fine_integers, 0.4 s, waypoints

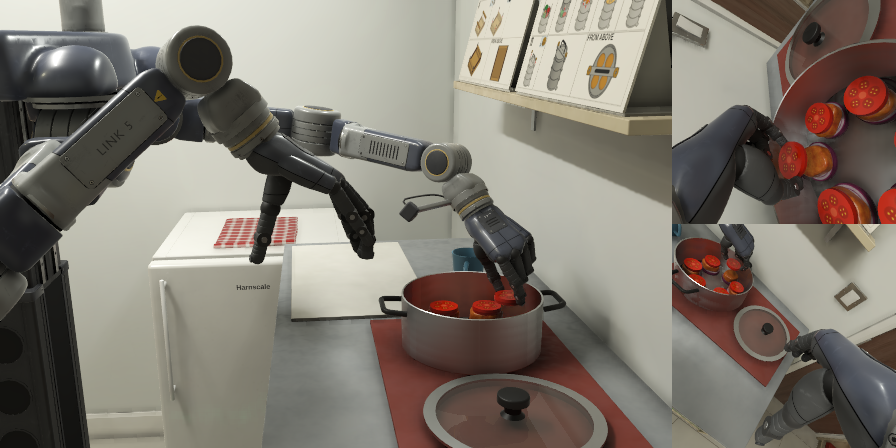R 358 -333 271, 0 0 -100, 99 17 0, 96, tips 15 -12 123, 21 106 124, 4 106 125, -13 107 122, -28 104 102. L 677 -44 101, 33 10 -94, -29 96 0, 28, tips 15 -16 125, 15 -75 125, 6 -44 69, -10 -41 61, -22 -40 55. Base. Camera 358 -1072 490, 4 97 -25, 100 -5 -2
35764,-33331,27134,20204,24044,22,9600,1497,-1204,12306,2111,10566,12423,396,10634,12532,-1253,10669,12162,-2814,10436,10222,67749,-4398,10094,-4145,27649,726,2785,1500,-1648,12456,1525,-7511,12541,650,-4356,6855,-967,-4098,6127,-2165,-4019,5520,0,0,0

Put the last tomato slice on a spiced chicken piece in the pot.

35784,-33312,27134,20201,24044,25,9600,1492,-1200,12307,2112,10562,12425,393,10631,12533,-1256,10666,12164,-2816,10434,10224,68473,-4438,6073,-4131,27630,729,1317,1500,-1848,12456,1525,-7311,12541,648,-4357,6895,-972,-4108,6158,-2140,-4022,5512,-1,2,-1
